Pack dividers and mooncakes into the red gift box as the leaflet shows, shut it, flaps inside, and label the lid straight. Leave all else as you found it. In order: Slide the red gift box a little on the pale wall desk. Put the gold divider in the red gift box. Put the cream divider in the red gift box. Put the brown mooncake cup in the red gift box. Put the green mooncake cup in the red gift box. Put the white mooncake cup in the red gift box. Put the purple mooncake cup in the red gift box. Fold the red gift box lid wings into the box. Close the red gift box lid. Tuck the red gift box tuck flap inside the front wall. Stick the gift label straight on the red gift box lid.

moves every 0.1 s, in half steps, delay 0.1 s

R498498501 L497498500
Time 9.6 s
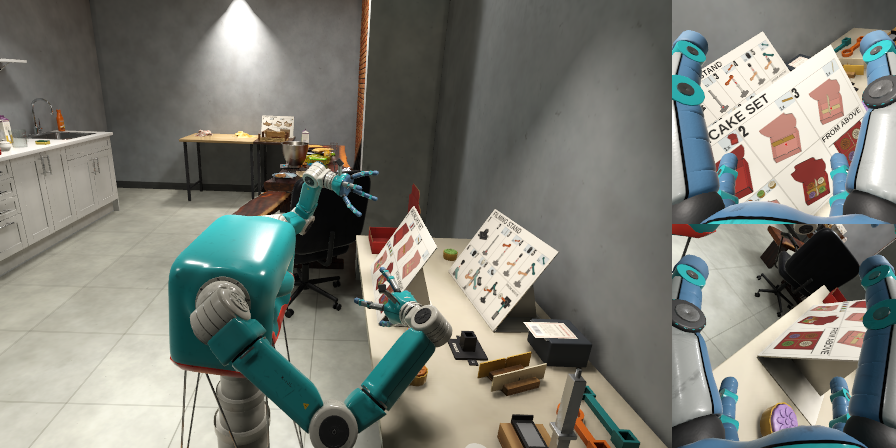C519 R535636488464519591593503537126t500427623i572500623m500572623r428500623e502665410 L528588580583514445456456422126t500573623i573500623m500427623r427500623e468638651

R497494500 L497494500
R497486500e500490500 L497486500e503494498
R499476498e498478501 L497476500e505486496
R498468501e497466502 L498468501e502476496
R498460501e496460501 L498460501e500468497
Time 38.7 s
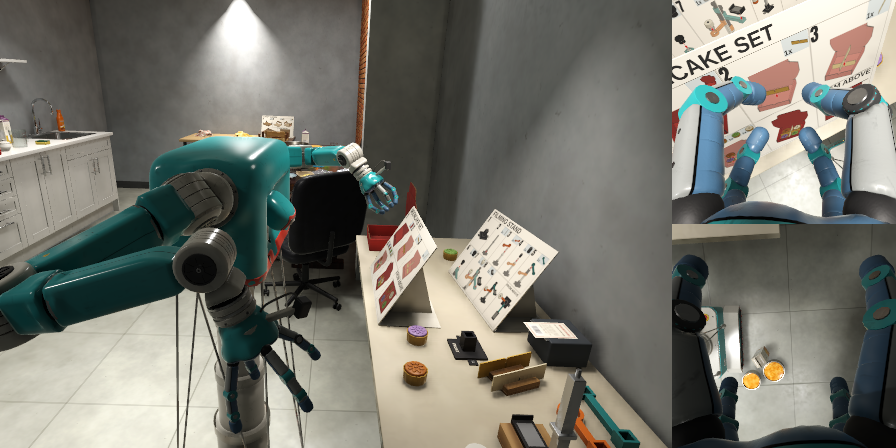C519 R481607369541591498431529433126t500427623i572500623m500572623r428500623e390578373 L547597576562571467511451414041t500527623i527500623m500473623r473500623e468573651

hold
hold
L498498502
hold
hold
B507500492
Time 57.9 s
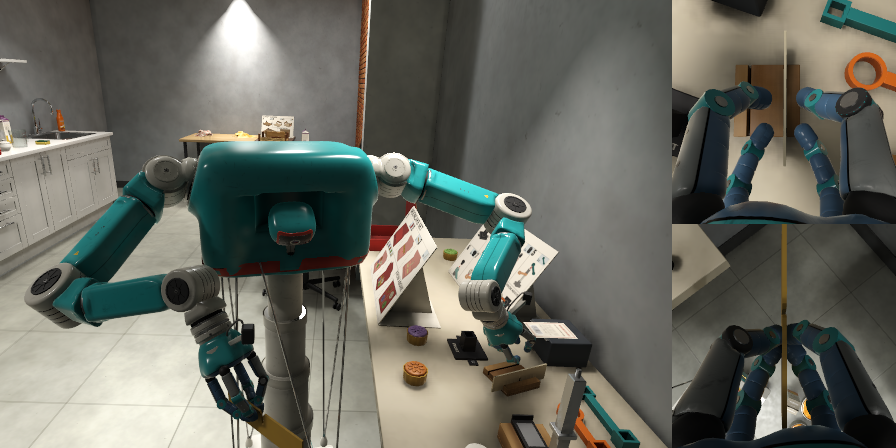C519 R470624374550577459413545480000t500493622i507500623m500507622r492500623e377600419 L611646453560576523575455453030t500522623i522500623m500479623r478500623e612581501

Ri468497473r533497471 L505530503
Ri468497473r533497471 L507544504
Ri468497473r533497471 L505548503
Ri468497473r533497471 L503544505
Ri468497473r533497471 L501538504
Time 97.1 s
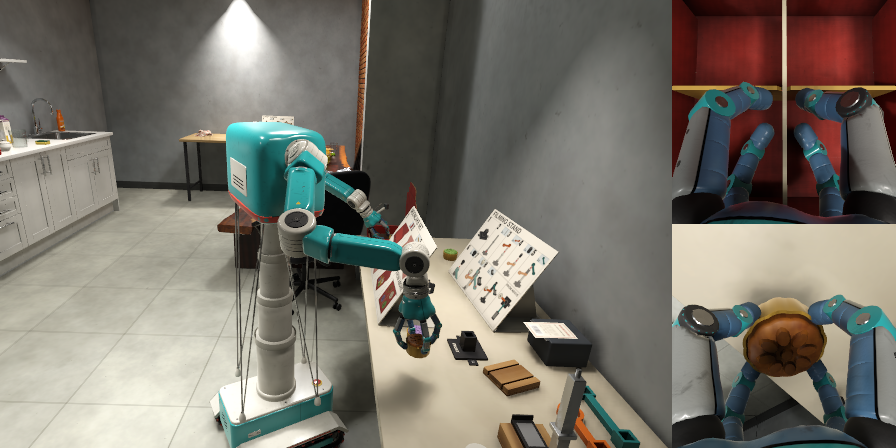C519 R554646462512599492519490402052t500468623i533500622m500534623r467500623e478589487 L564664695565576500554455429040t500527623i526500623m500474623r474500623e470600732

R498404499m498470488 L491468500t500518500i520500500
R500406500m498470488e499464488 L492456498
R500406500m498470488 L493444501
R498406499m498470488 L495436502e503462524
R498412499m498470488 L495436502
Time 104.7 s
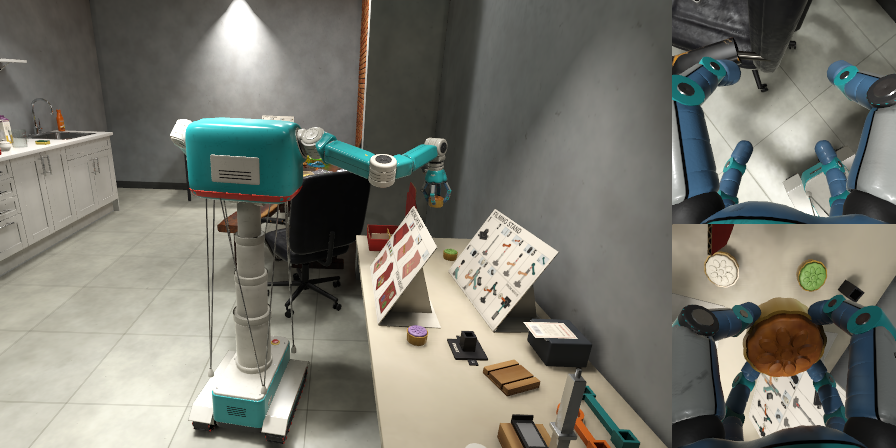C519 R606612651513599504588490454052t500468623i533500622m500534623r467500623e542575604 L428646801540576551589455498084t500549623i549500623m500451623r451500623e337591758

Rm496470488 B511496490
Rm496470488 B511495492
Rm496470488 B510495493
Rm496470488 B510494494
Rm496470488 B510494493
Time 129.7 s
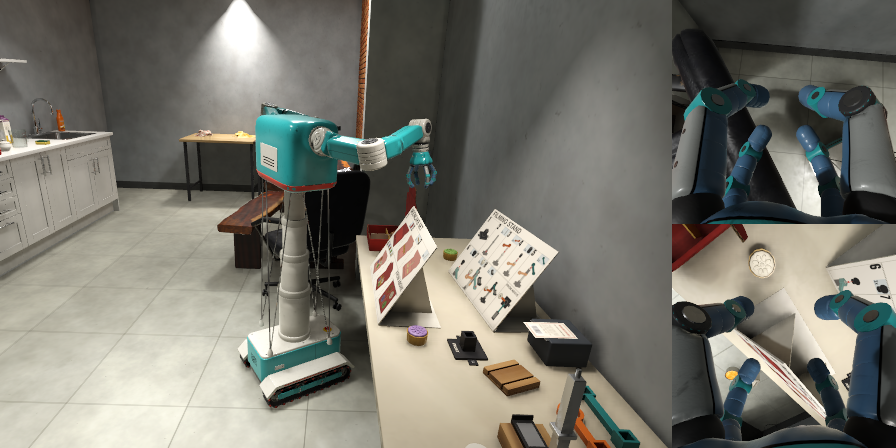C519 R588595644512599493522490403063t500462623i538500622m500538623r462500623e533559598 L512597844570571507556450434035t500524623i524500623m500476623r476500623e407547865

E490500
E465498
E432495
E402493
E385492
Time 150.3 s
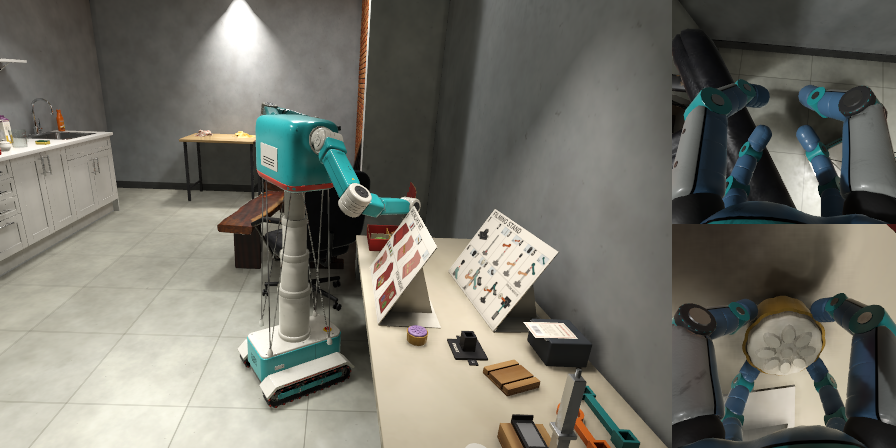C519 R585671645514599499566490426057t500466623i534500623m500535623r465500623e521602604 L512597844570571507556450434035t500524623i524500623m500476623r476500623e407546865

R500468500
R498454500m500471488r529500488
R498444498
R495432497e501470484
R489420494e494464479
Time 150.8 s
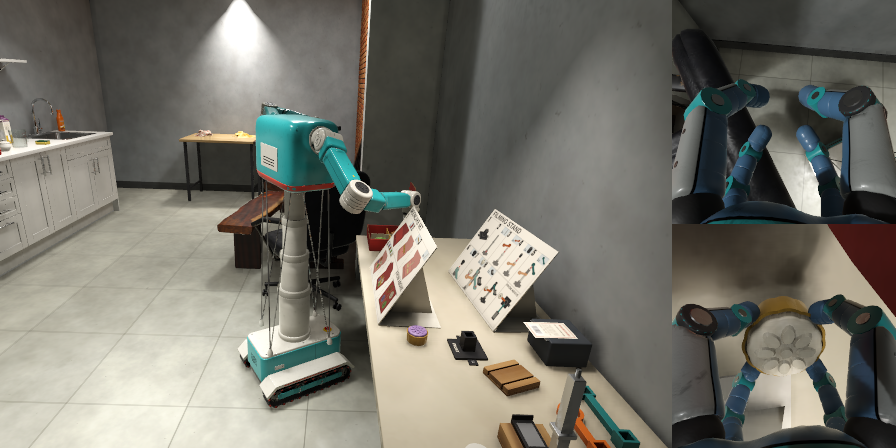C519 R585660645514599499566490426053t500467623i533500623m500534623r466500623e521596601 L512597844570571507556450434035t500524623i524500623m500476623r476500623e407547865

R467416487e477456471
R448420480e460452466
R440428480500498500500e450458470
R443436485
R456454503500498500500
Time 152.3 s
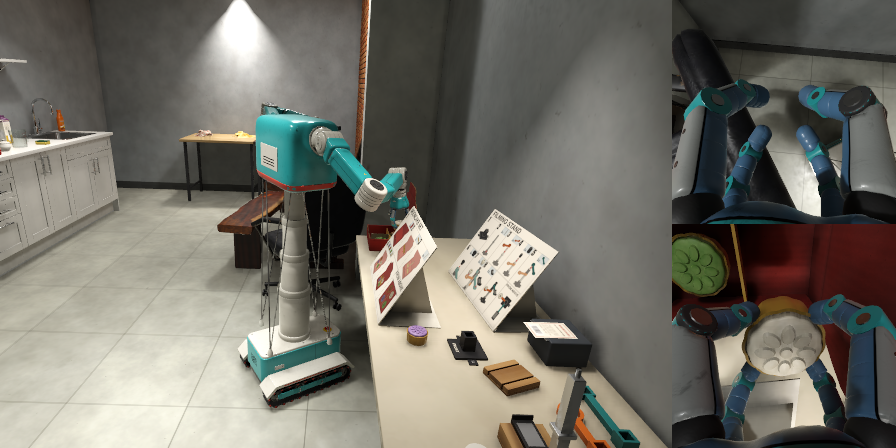C519 R577648675514599499569490429053t500467623i533500623m500534622r466500623e536599611 L512597844570571507556450434035t500524623i524500623m500476623r476500623e407546865

R503502518
hold
hold
hold
hold
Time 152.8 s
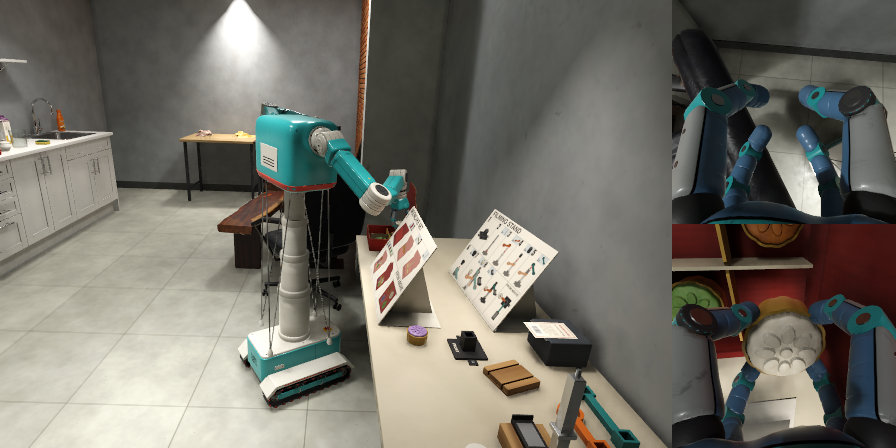C519 R578650682514599500570490429053t500467623i533500623m500534622r466500623e540604617 L512597844570571507556450434035t500524623i524500623m500476623r476500623e407546865

R497520496
R497542494500502500500
R497548494
R498546498
R498544500
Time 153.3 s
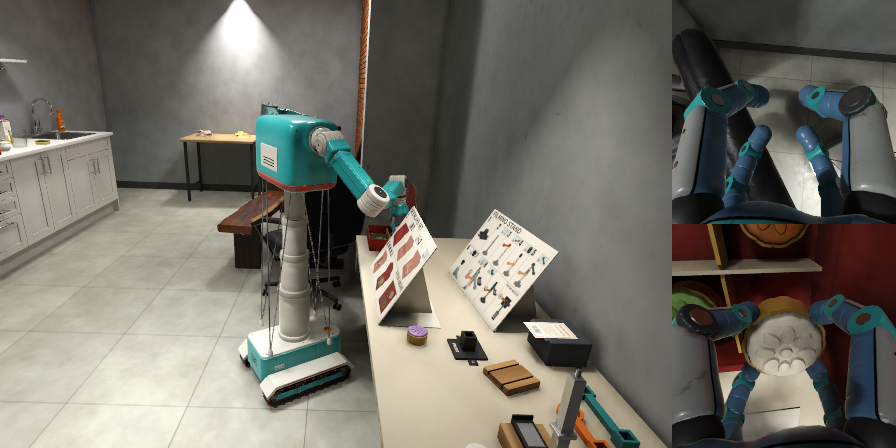C519 R578658681514599500569490428053t500467623i533500623m500534622r466500623e538606617 L512597844570571507556450434035t500524623i524500623m500476623r476500623e407547865

R498540500
R500532500e487518508
R500526498
R500518498
R498514500
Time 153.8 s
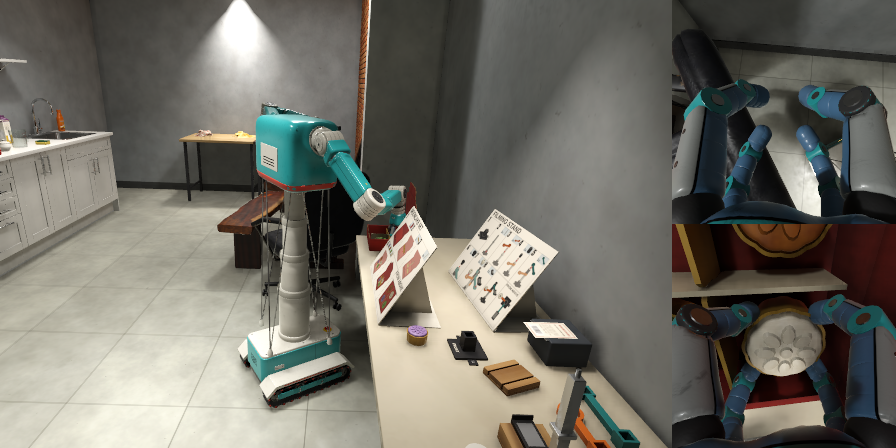C519 R578669681514599500569490428053t500467623i533500623m500534622r466500623e535610619 L512597844570571507556450434035t500524623i524500623m500476623r476500623e407546865

hold
hold
Rt500516494i478500492m499478492r522500492 L520462513
Rt500505498i492500498m500492498r508500498 L541426526
R500498500t500499500i501500500m500501500r499500500 L552410530
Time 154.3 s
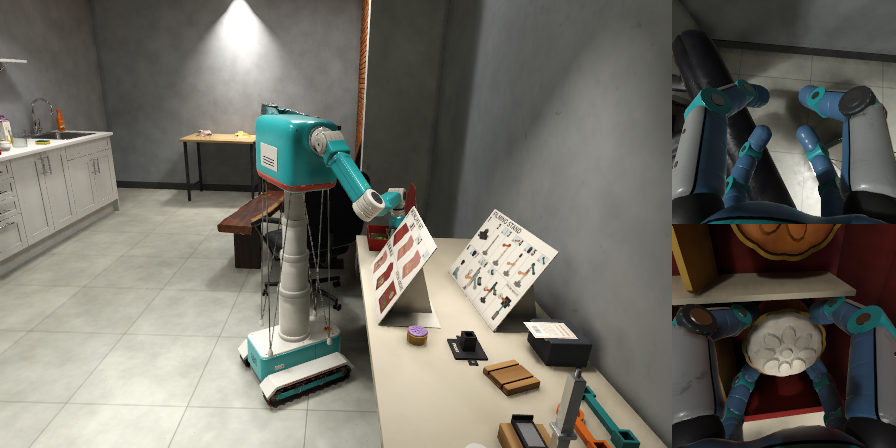C519 R578670681514599500569490428053t500467623i533500623m500534623r466500623e535611619 L514594845570571507557450434035t500524623i524500623m500476623r476500623e408546865

R500494500t500498500i502500500m500502500r498500500 L550412530
R498484500t500497500i503500500m500503500r497500500 L543410527
R498474498 L536412522
R498464498 L525410516502498498500
R498458498t500499500i502500500 L514412510
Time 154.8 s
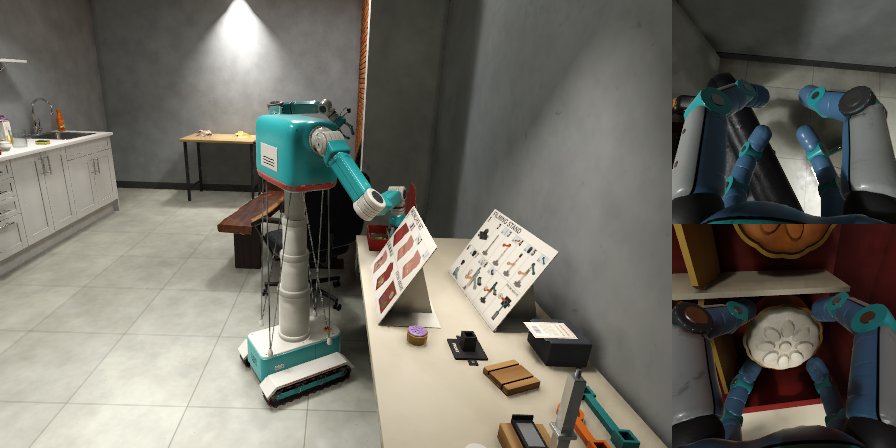C519 R578667681514599500569490428061t500463623i536500623m500537623r463500623e536609618 L527568852570571506556450434035t500524623i524500623m500476623r476500623e421543867

R496446499t500499500 L502412500
R492432501r499500500 L490412491
R492420512504502499500t500499500e516484497 L477412484
R490412522508502499500e517488505 L466412477
R489408532510502498500m500501500e524490512 L457412473
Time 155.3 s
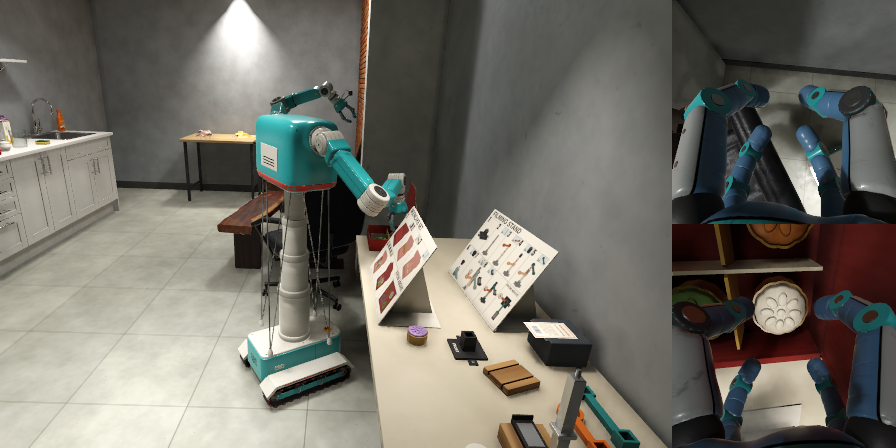C519 R577650683515599502568491427062t500462623i538500623m500538623r462500623e540604617 L524545850571571507556450434035t500524623i524500623m500476623r476500623e423536865

R489406540514504498500e537476512 L454410469
R489406544516504497500e549448504 L452412470
R489404544513502496500e554440509 L457418471
R487404545513502496500e551444516 L472448480
R487404545516504497500e548446520 L489480494
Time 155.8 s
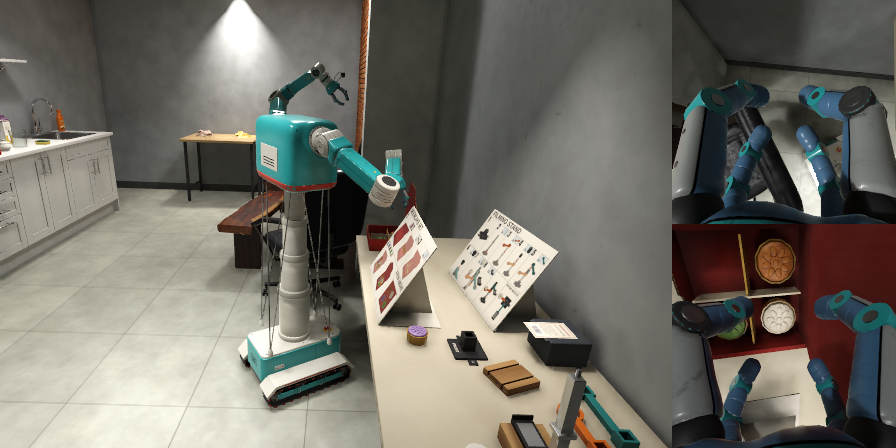C519 R574624695518597514566498425063t500462623i538500623m500538623r462500623e552592620 L512523843571570507556450434035t500524623i524500623m500476623r476500623e422529863

R488404547516504497500e550432520
R488404547516504497500e547438526
R487404543516502497500e541440528
R489404542516502497500e539446536 L500498498
R489404544514504498500e539442536
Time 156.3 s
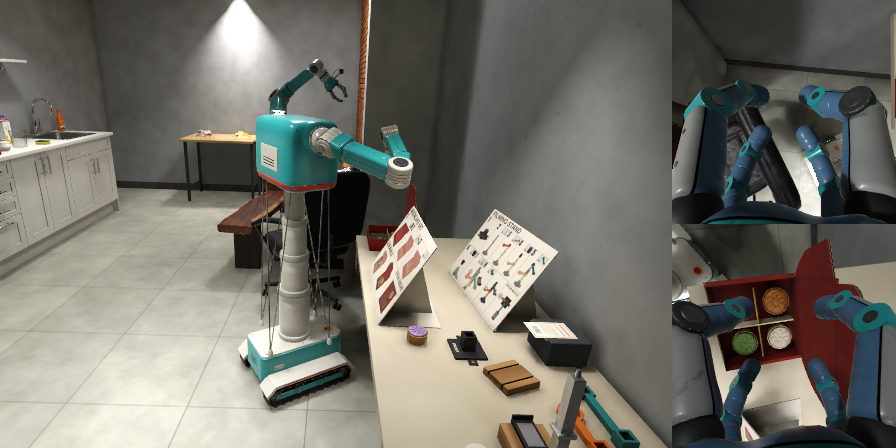C519 R571599707522594527564507423063t500462623i538500623m500538623r462500623e564575628 L512522842571571507556450434035t500524623i524500623m500476623r476500623e422529863

R488404547516504497500e533436541
R487406545515502495500
R487406545515502495500e528446544
R487406545516504497500e524436545
R487404543516504497500e518438546
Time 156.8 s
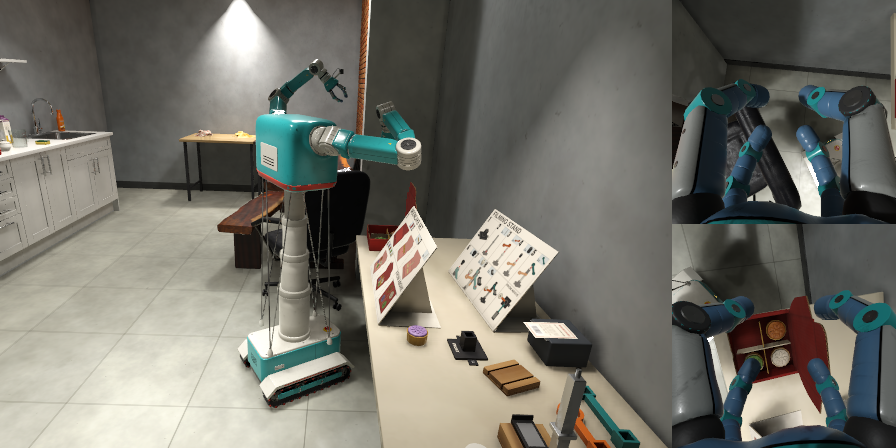C519 R568573720527588539561516423063t500462623i538500623m500538623r462500623e573559640 L512522842571570507556450434035t500524623i524500623m500476623r476500623e422529863

R485410533514504498500e512444536
R485418519514506498500e500440514
R482428503516508499500e493452497
R479438485516510499500e489466484
R476446468516512501500
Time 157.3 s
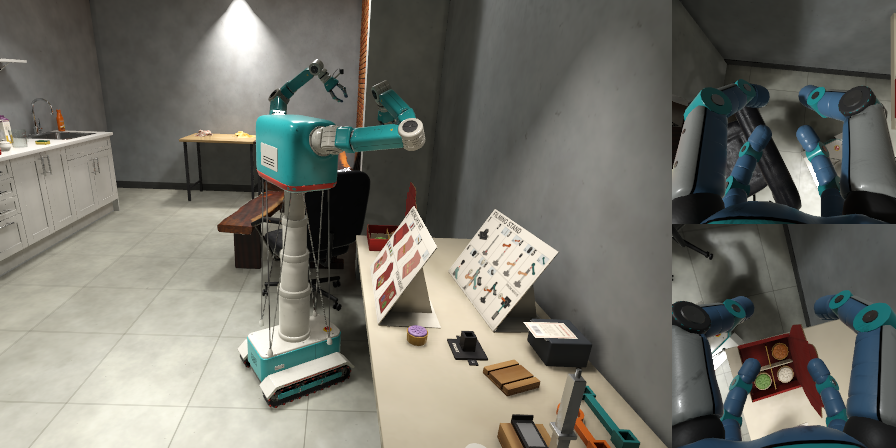C519 R565553726530582548558524422063t500462623i538500623m500538623r462500623e573546644 L512522843571570507556450434035t500524623i524500623m500476623r476500623e422529863

R475456449515514504500
R472468430515516506500 L498498498
R471476416515516506500
R471482414513516506500e437510405
R472486418513516506500e449528429
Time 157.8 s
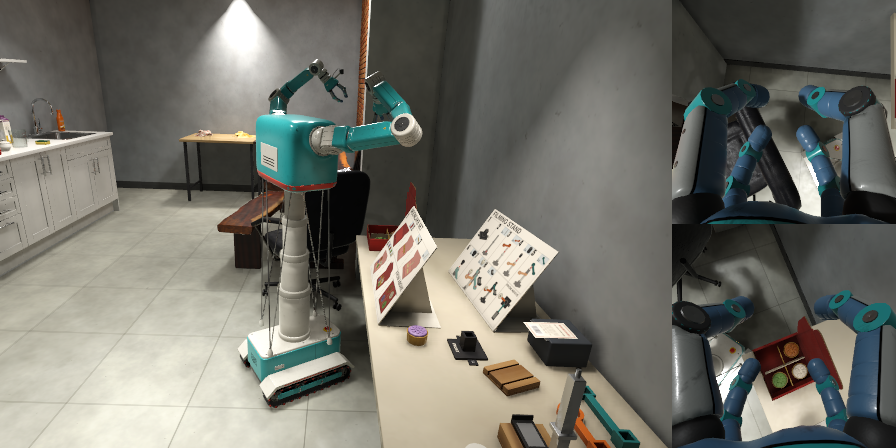C519 R558543712535575556546538420063t500462623i538500623m500538623r462500623e564542627 L512522843571571507556450434035t500524623i524500623m500476623r476500623e422529863

R472488420511516506500e479550461
R473488411512518508500e495560481
R479490422511516506500e496550487
R489494457e495522493
R496496489500502502500 L498498498500498500500
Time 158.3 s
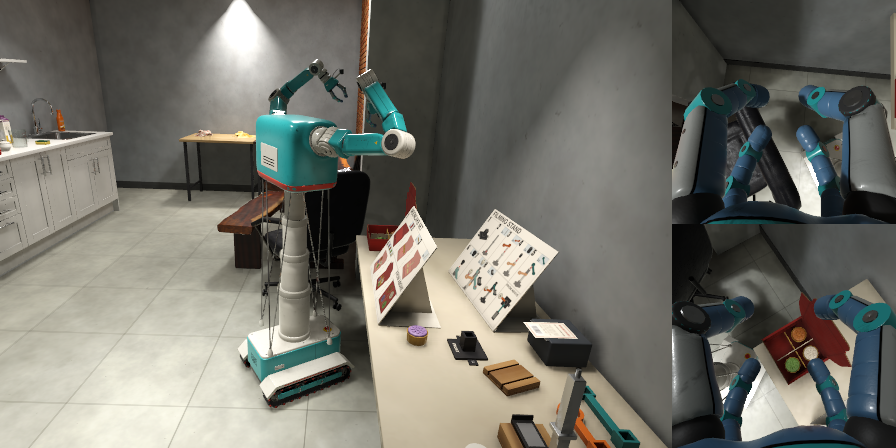C519 R551539689540570559531550419063t500462623i538500623m500538623r462500623e557554616 L512522842571571507556450434035t500524623i524500623m500476623r476500623e422529863

hold
hold
hold
R498498498 L498496498
R498498498 L498494498
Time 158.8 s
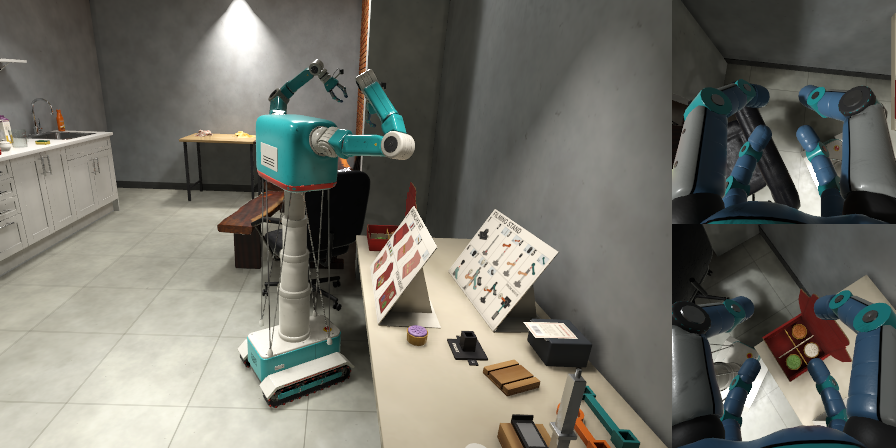C519 R551539688540571558530550419063t500462623i538500623m500538623r462500623e557554616 L512522842570571507557450435035t500524623i524500623m500476623r476500623e422529863

hold
hold
L500498498
hold
hold
B499500505
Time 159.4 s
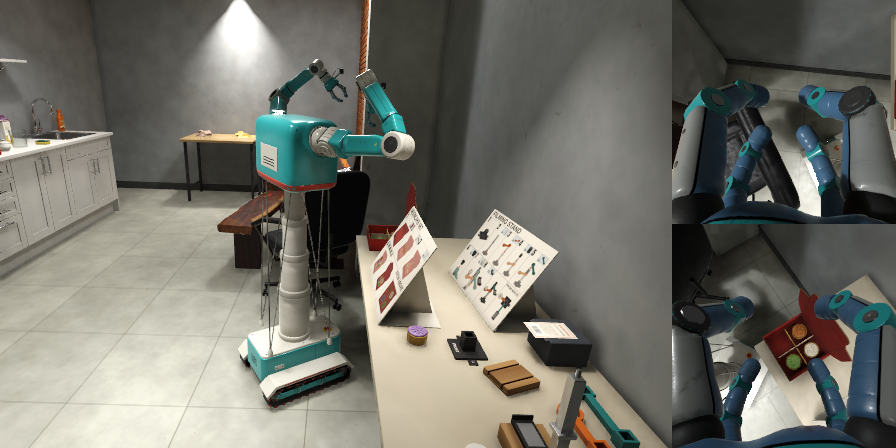C519 R551539688540571558530550419063t500462623i538500623m500538623r462500623e557554616 L512522842570571507557450435035t500524623i524500623m500476623r476500623e422528863

B497500515
B495500529
L492496499 B493501541
B491502550
R500498502 B490502560
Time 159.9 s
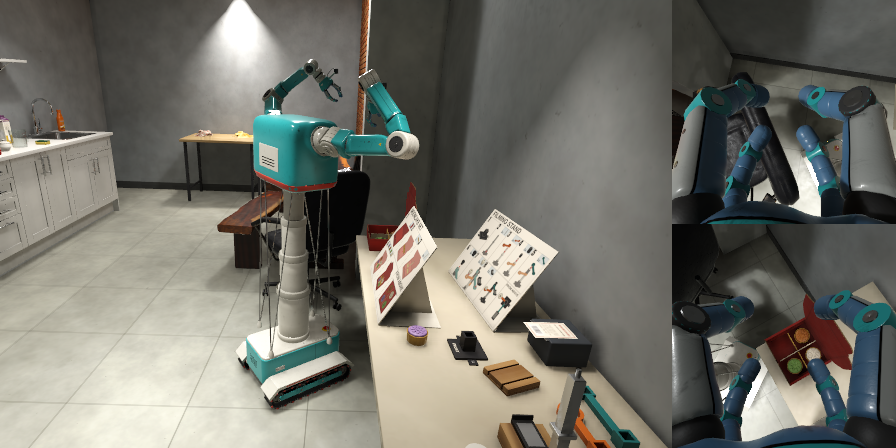C519 R552539694535571562537550422063t500462623i538500623m500538623r462500623e565554624 L500522844570570513562450440035t500524623i524500623m500476623r476500623e406529856

L500498500 B489503571
B487504579
R498496500 B486506584
L496498498 B486507591
R500498502 B486508596
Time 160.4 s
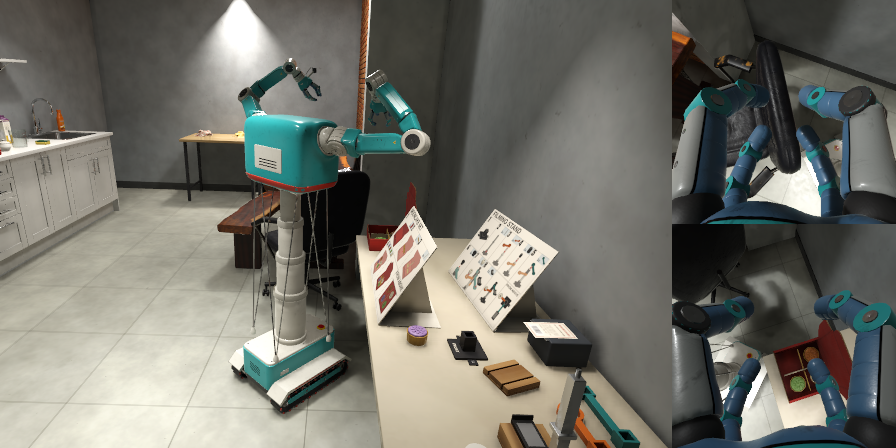C519 R552539711520571568554550432063t500462623i538500623m500538623r462500623e582554647 L468522845565571529574450455035t500524623i524500623m500476623r476500623e373529835

B487510597
B487511593
B487512586
B488514579
B490516570
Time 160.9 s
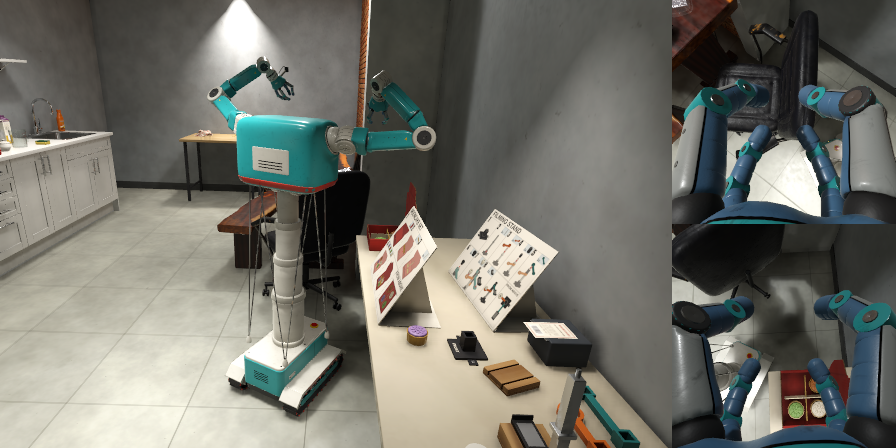C519 R549539732502571571570550448063t500462623i538500623m500538623r462500623e594554677 L432522840555571544583450476035t500524623i524500623m500476623r476500623e343529805

R499498502 L500498504 B491517558
B492518543
R503498495 B494519529
L502496497 B495520514
L502500501 B491520497
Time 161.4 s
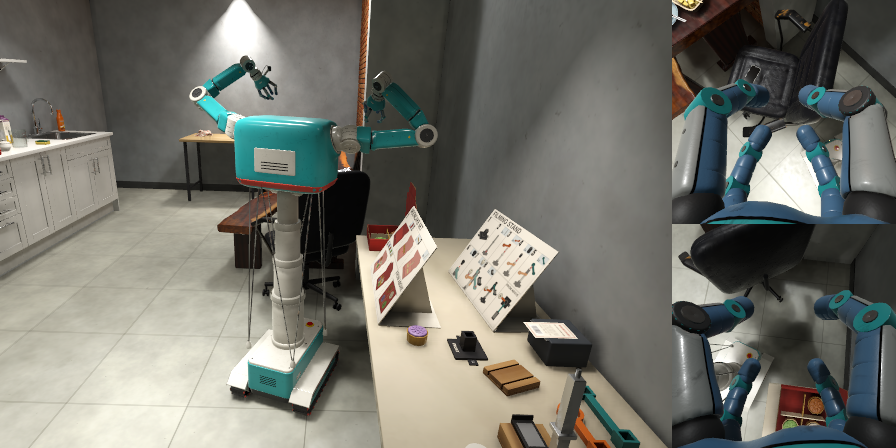C519 R545539743492571570576550458063t500462623i538500623m500538623r462500623e597554692 L415522834549570552586450488035t500524623i524500623m500476623r476500623e334529791

B484521483
R499496490 L502496492 B476519480
L498492490500500500500 B469517480
B463515472
B457513462
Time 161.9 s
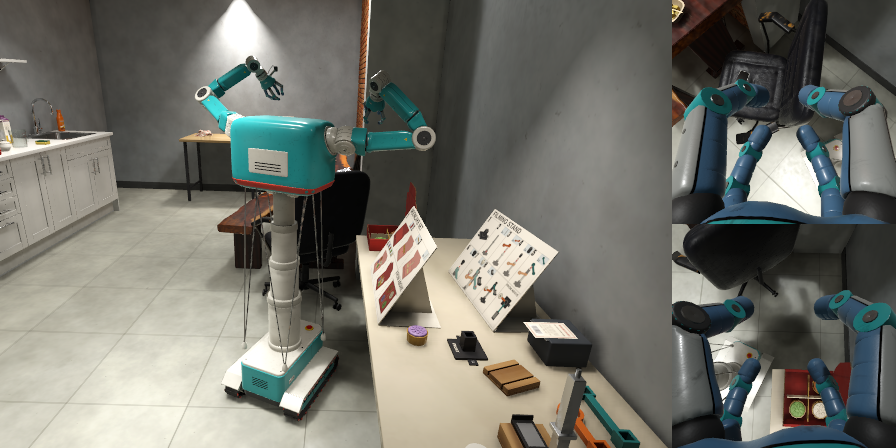C519 R544539724500571571570550450063t500462623i538500623m500538623r462500623e589554668 L426522830554571545584450478035t500524623i524500623m500476623r476500623e340529798

R501498498 B453512453
B450510449
L497496497 B448506448
R498498500 L500498500 B448504444
R498498500500502500500 B450502436
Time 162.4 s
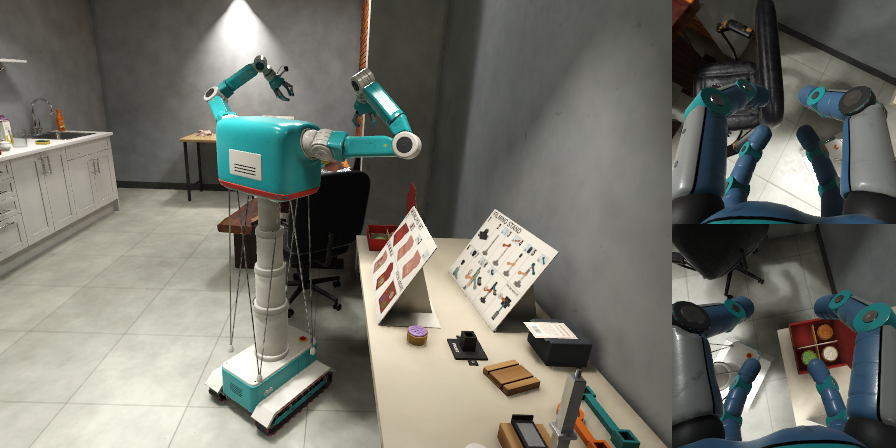C519 R529539677518571568555550433063t500462623i538500623m500538623r462500623e555555605 L442522809564571530575450457035t500524623i524500623m500476623r476500623e352528800

B452501434
B455500434
B460498434
B466497439
R506500502 B472497445
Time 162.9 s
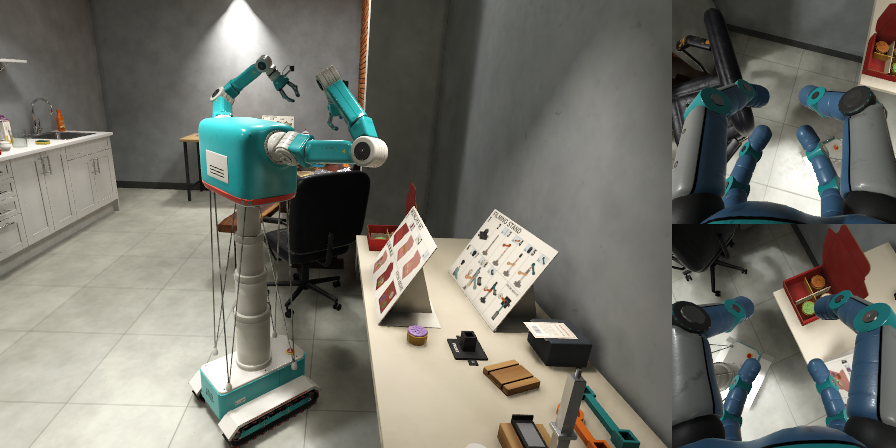C519 R507539638533571562539550423063t500462623i538500623m500538623r462500623e519554565 L451521787569571515564450442035t500524623i524500623m500476623r476500623e362528798

B478497454
B485496465
L498498502 B493496477
R505498503 B503495483
B517495484
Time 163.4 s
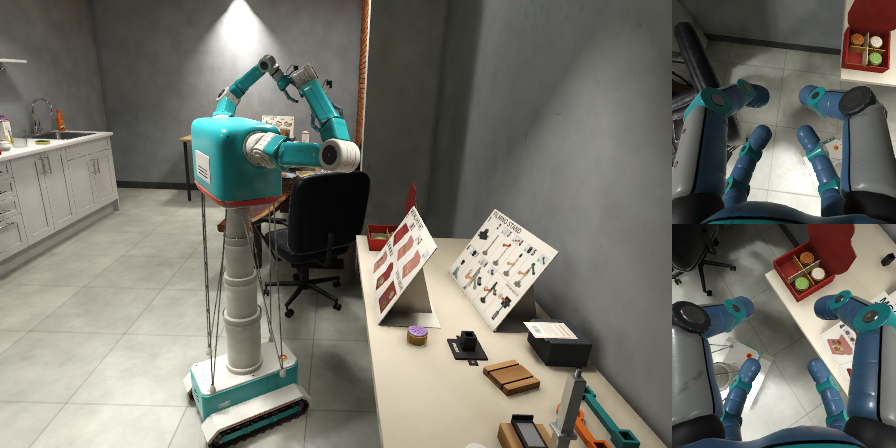C519 R497539623540571559531550419063t500462623i538500623m500538623r462500623e504554552 L456521777570571508558450435035t500524623i524500623m500476623r476500623e368528798

R505500505500498500500 L505502503 B531496483
B542497485
B551498478
R502498500 L502498501 B557498471
B559497469
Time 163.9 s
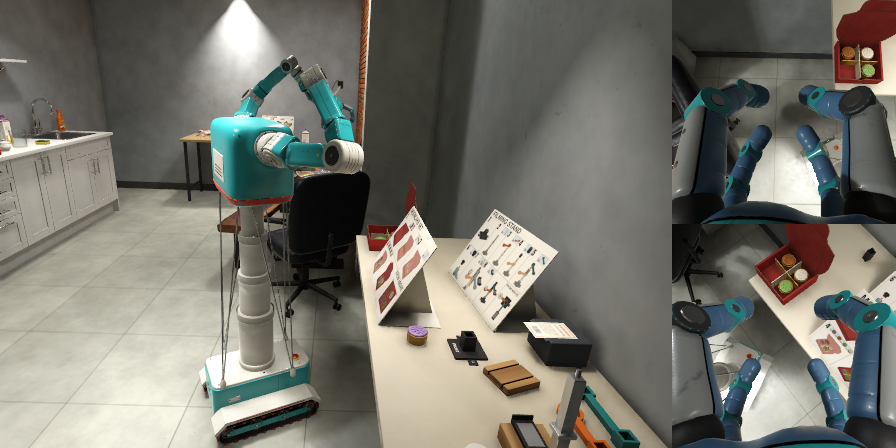C519 R509539622546570554522550416063t500462623i538500623m500538623r462500623e508554550 L486522779571571500550450429035t500524623i524500623m500476623r476500623e399529809

B555497471
B548497478
B537497490
R491496499 B524496502
hold
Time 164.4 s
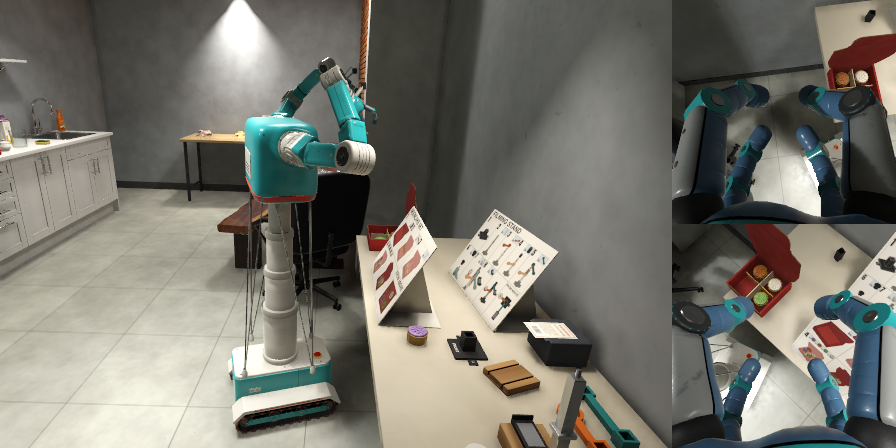C519 R529540621553571547509550414063t500462623i538500623m500538623r462500623e517555549 L530522780569571489539450423035t500524623i524500623m500476623r476500623e448528822

hold
hold
L498498501
hold
L503500501
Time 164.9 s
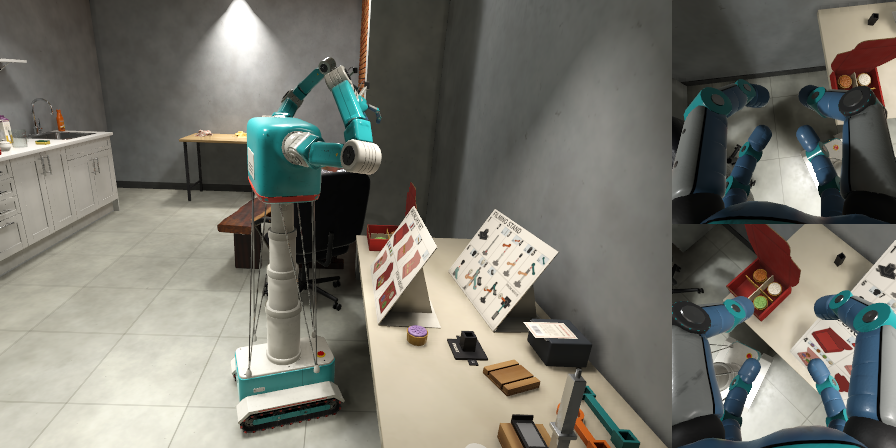C519 R530539622552570548511550414063t500462623i538500623m500538623r462500623e520554551 L527521781570571491541450423035t500524623i524500623m500476623r476500623e445528822

hold
hold
hold
hold
B500500500
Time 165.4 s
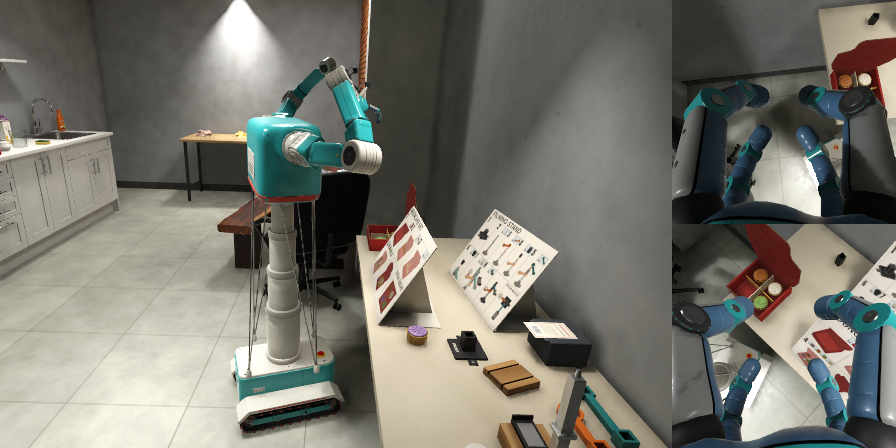C519 R531539623552571548512550414063t500462623i538500623m500538623r462500623e521554551 L527522781570571491541450424035t500524623i524500623m500476623r476500623e445529822

R497504499e500508500 L497504499e504512500
R497516499e500520500 L497516499e510526502
R500528500e500530500 L500528500e510538502
R500536500e503540501 L500536500e508546503
R498546501e506550504 L500546500e506552504
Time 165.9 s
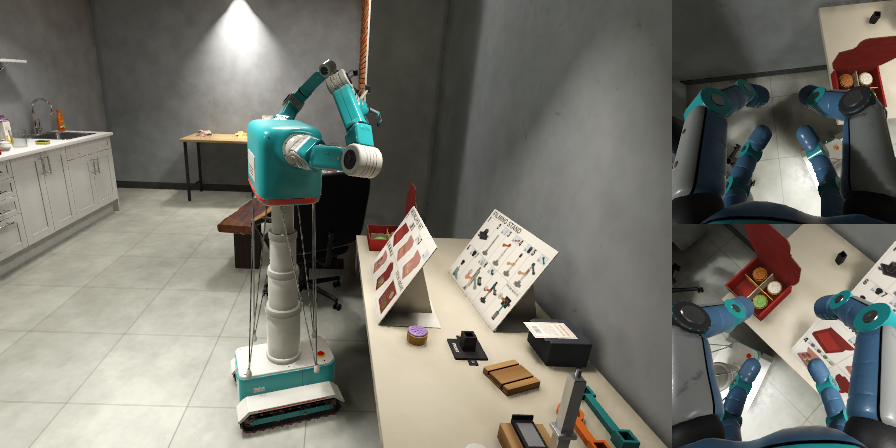C519 R531543623552571548511550414063t500462623i538500623m500538623r462500623e521558551 L527526782570571491541450424035t500524623i524500623m500476623r476500623e446533822

R498546501e505550502 L499546498e503550503
R500544500e503546501 L497544499e503548503
R499534498e500538500 L497534499e507542501
R497532499e503536501 L500532500e504538500
R498534501e501536502 L500534500e504540500
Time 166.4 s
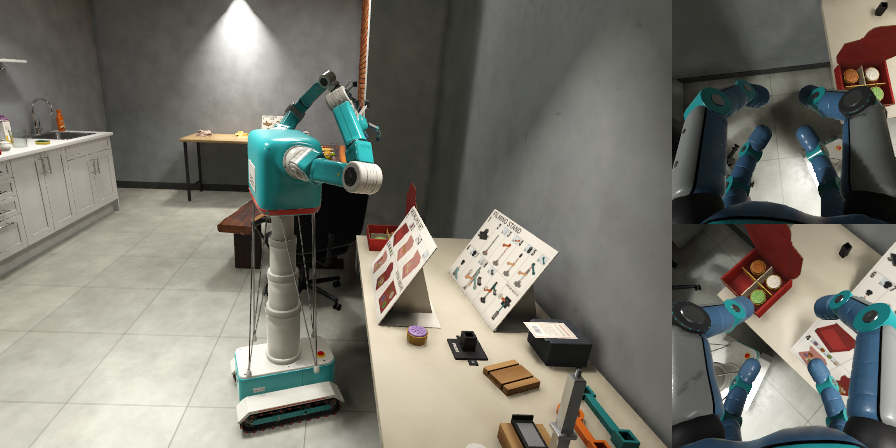C519 R531556623552570548512550414063t500462623i538500623m500538623r462500623e522573552 L527539781570571491541450424035t500524623i524500623m500476623r476500623e448548823

R500538500e502540499 L498538501e504544500
R499538498e502542499 L498538501e505546502
R497538499e503540501 L500536500e505542502
R498530501e503532501 L499530498e504536500
R500532500e503534501 L499534498e504540500
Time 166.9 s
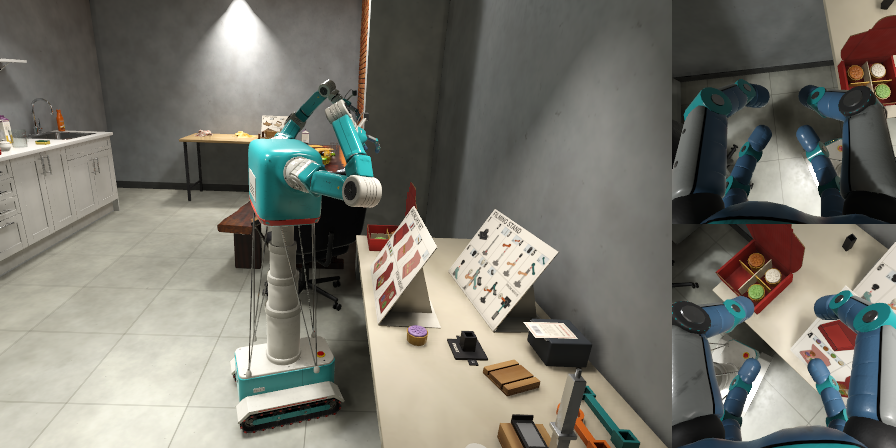C519 R531567623552571548512550414063t500462623i538500623m500538623r462500623e522583552 L527549782570571491541450424035t500524623i524500623m500476623r476500623e449560823

R500536500e500538500 L498536501e506544500
R499542498e503544501 L500540500e507548501
R499540498e503544501 L499540498e507546501
R498538501e503540501 L497538499e505544502
R498536501e503536501 L497536499e505542502
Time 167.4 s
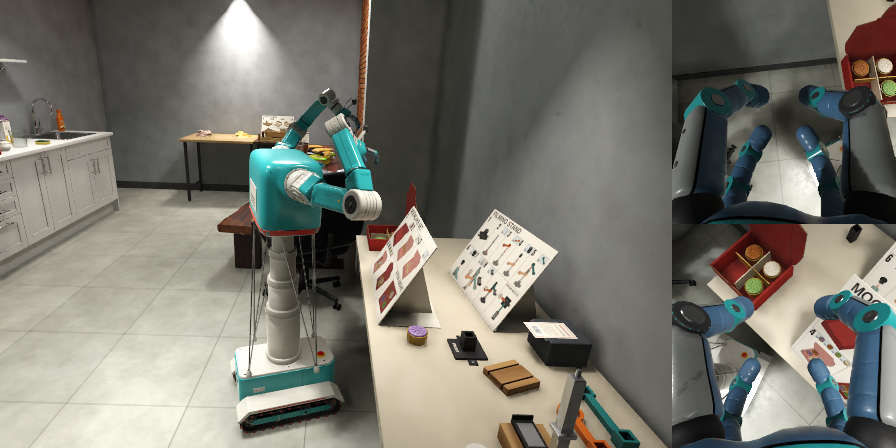C519 R531578623552571548512550414063t500462623i538500623m500538623r462500623e523594552 L528560782570571491541450424035t500524623i524500623m500476623r476500623e451572823

R497532499e503534501 L497532499e507540501
R497524499e500528500 L498524501e511536500
R497512499e500514500 L498510501e512526497
L497500499
hold
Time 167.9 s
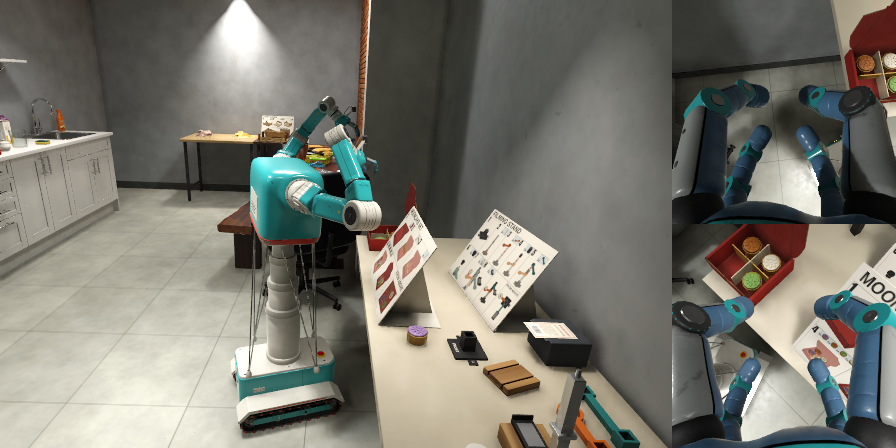C519 R531585623552571548512550414063t500462623i538500623m500538623r462500623e523600552 L527567782570571491541450424035t500524623i524500623m500476623r476500623e453580823

hold
hold
hold
R512494502512506508500t500492500i508500500m500508500r492500500e496512495
R525488503524510516500t500489500i511500500m500511500r489500500e486522488
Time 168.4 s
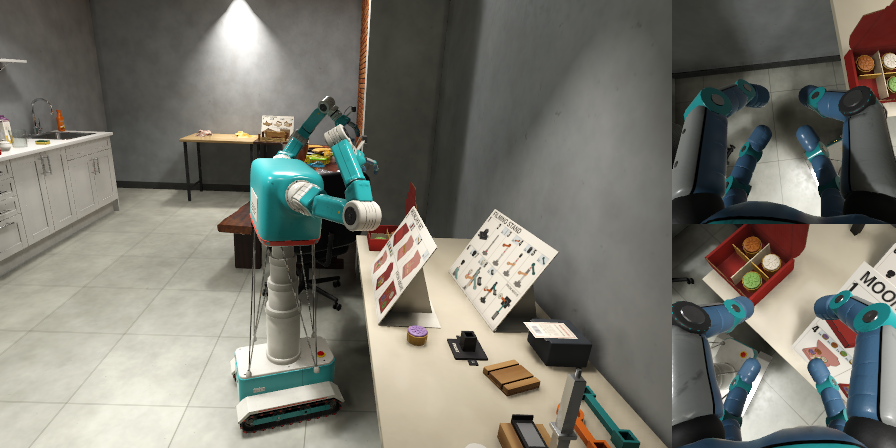C519 R531584623552570549511551415063t500462623i538500623m500539623r462500623e523600552 L527567782570571491541450424035t500524623i524500623m500476623r476500623e453580823

R529486501529512518500e481524486
R527486502529512518500i506500500r494500500e481520486
R528486504527512519500m500502500
R528488504529512518500
R528488504529512518500
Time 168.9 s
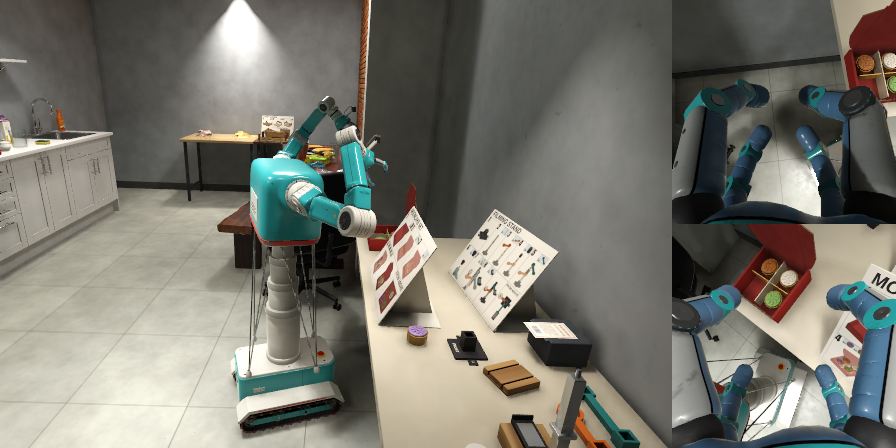C519 R539581624546565561491572431084t500451623i549500623m500549623r451500623e520606549 L527567782570571491541450424035t500524623i524500623m500476623r476500623e453580823

R527488502527512519500
R528488499527514519500
R527490497525516520500
R527492493522516521500
R528492489520516522500
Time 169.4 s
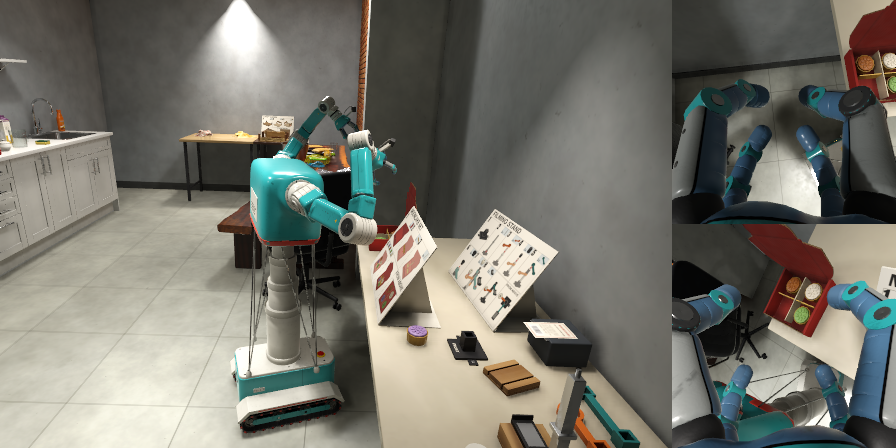C519 R546579624544557570471582451084t500451623i549500623m500549623r451500623e520611550 L527567782570571491541450424035t500524623i524500623m500476623r476500623e453580823

R530494483517518521500
R530496479515520522500
R528498473513522525500
R528498469511522526500
R530498468508522525500
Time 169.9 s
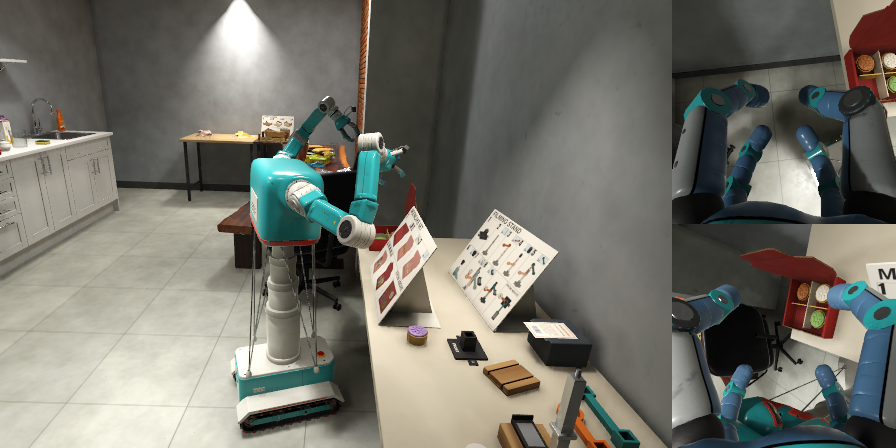C519 R555578619545555570444579474084t500451623i549500623m500549623r451500623e518612549 L527567782570571491541450424035t500524623i524500623m500476623r476500623e453580823

R530500468508524525500
R529502466509524527500
R529500466509524527500
R529500466506524526500
R529502464506524526500
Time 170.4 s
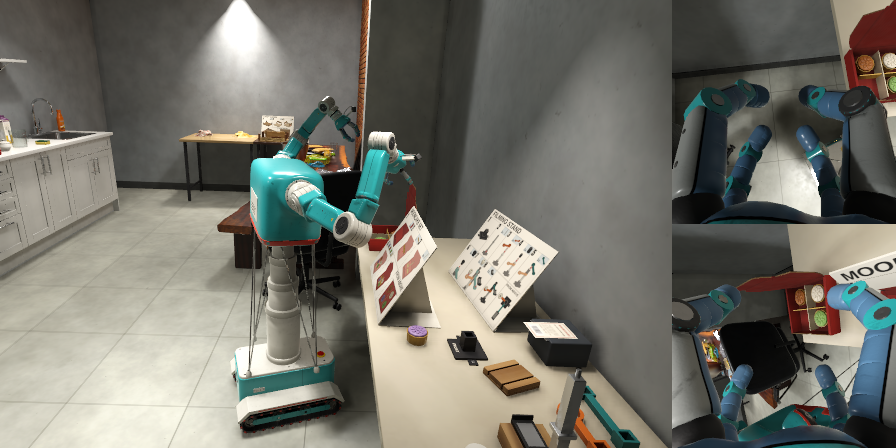C519 R563579610545561565423563495084t500451623i549500623m500549623r451500623e515608547 L527567782570571491541450424035t500524623i524500623m500476623r476500623e453580823

R526504459508524525500
R525506455508524525500
R519508453505526524500
R515512448505528522500
R513514443504528520500
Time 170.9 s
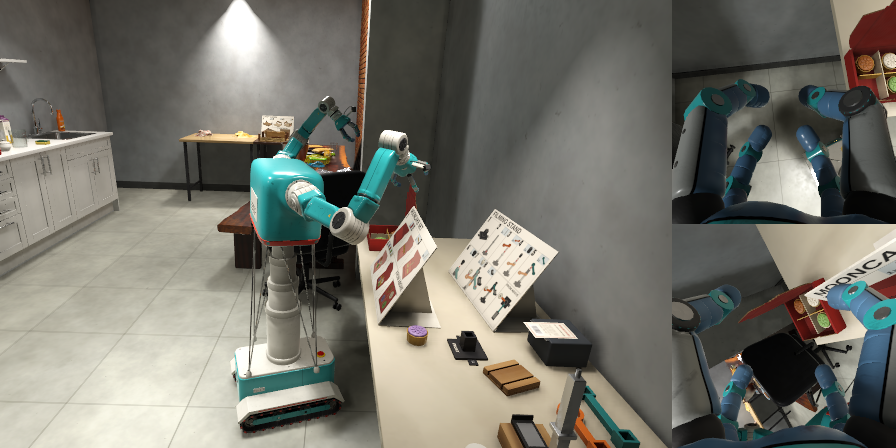C519 R570581598545567559412543518084t500451623i549500623m500549623r451500623e512606546 L527567782570571491541450424035t500524623i524500623m500476623r476500623e453580823

R512518439502528521500e481498491
R507520434502530521500e470494486
R504522431502530521500e466494486
R503524429501530519500e469494487
R505524429501530519500e469494489
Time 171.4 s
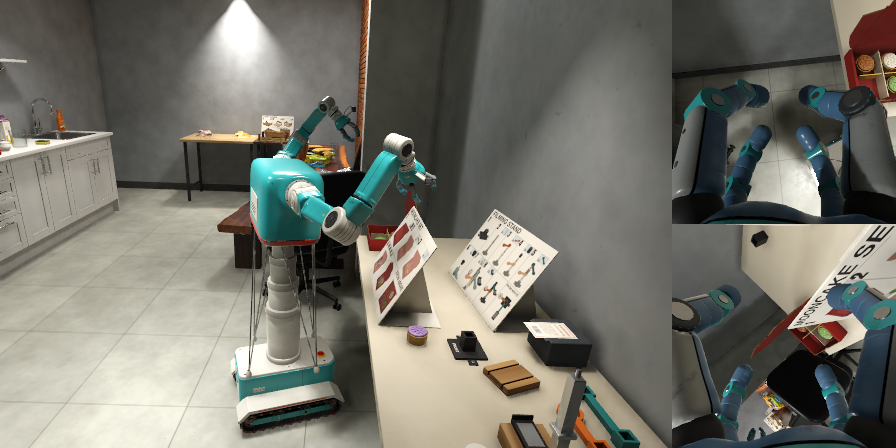C519 R572586582546574549413527541084t500451623i549500623m500549623r451500623e507606543 L527567782570571491541450424035t500524623i524500623m500476623r476500623e453580823

R505522429501532519500e472486490
R503522429501532519500e477486492
R501522428501530517500e473488492
R497524425501530517500
R492524423500530515500e478496494
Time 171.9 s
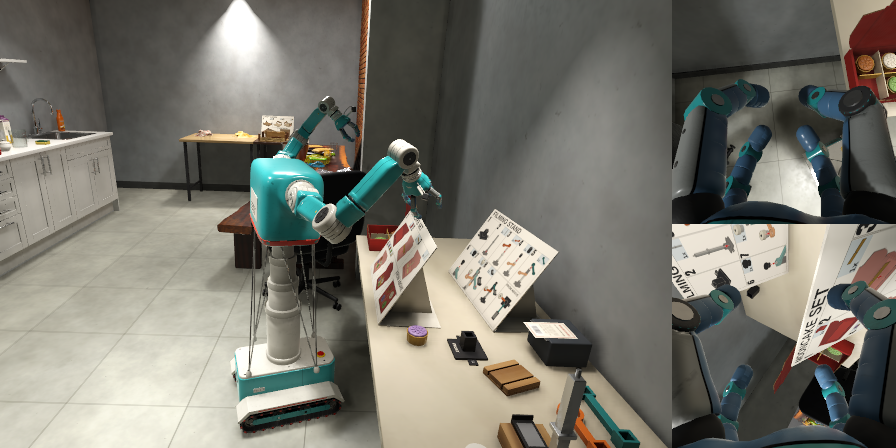C519 R574593562545581537425512565084t500451623i549500623m500549623r451500623e499603540 L527567782570571491541450424035t500524623i524500623m500476623r476500623e453580823

R488526423498528512500e471500493
R480526420498528510500e464500491
R474526417499528507500e461498490
R468526413498528505500e459504491
R466526412497526503500e462506492
